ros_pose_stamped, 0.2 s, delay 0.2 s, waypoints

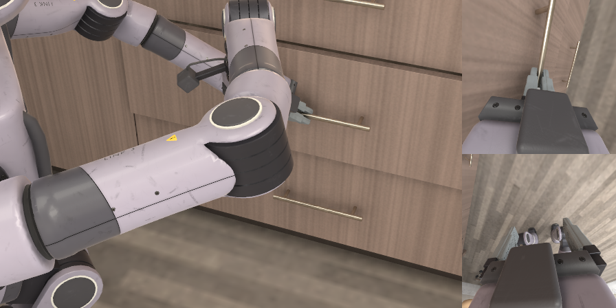R 455 -24 306, 0 0 -100, 0 -100 0, 94. L 700 286 90, 72 16 -67, -52 -52 -68, 11. Camera 111 -859 1007, 27 73 -62, 93 -37 -3
right_pose: {position: {x: 0.4546, y: -0.0240, z: 0.3062}, orientation: {x: 1.000, y: -0.001, z: -0.001, w: 0.000}}
right_gripper: {position: 0.0940}
left_pose: {position: {x: 0.6999, y: 0.2862, z: 0.0898}, orientation: {x: -0.814, y: 0.417, z: -0.311, w: 0.258}}
left_gripper: {position: 0.0107}

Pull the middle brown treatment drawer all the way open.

right_pose: {position: {x: 0.4541, y: -0.0242, z: 0.3067}, orientation: {x: 1.000, y: -0.001, z: 0.000, w: 0.000}}
left_pose: {position: {x: 0.6694, y: 0.2568, z: 0.0910}, orientation: {x: -0.817, y: 0.419, z: -0.305, w: 0.252}}
left_gripper: {position: 0.0002}
